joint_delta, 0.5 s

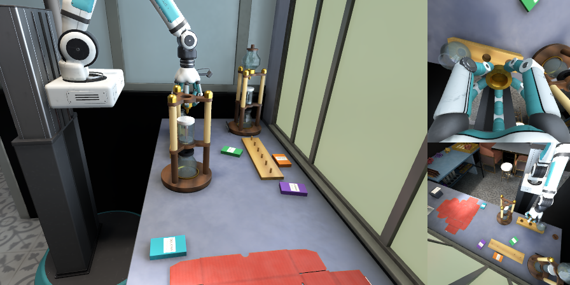R joints -8 12 132 0 36 143, 438 58 220, 0 0 -100, -71 -70 0, 44, tips 0 -29 146, 27 -8 146, 18 25 146, -18 24 146, -28 -9 146. Torso joints 732. Base. Camera 326 -981 531, 20 88 -43, 98 -20 4

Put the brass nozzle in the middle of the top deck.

R652464393499640435485t500515493i479506490m487485491r514482490l522505490 B500500500
